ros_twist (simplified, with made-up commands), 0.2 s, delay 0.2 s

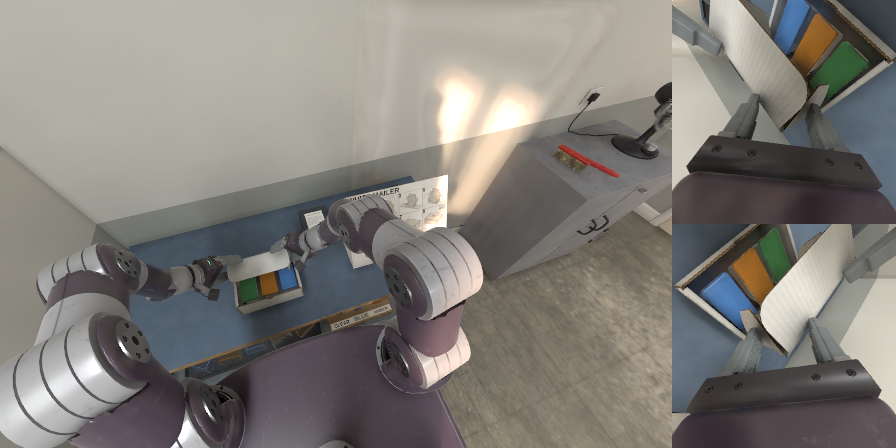R 484 10 191, 32 64 -70, 23 67 71, 67. L 482 178 192, 41 -59 -70, -24 67 -70, 66. Base. Head -18 53. Camera 12 -23 940, 57 -18 -80, -31 -95 0

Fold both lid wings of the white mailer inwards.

right_twist: {linear: {x: -0.065, y: 0.011, z: -0.066}, angular: {x: -0.02, y: -0.01, z: 0.68}}
right_gripper: {position: 0.072}
left_twist: {linear: {x: -0.066, y: -0.012, z: -0.062}, angular: {x: -0.01, y: -0.01, z: -0.68}}
left_gripper: {position: 0.072}
cmd_vel: {linear: {x: 0.000, y: 0.000}, angular: {z: 0.00}}
head: {pan: 0.00, tilt: 0.00}
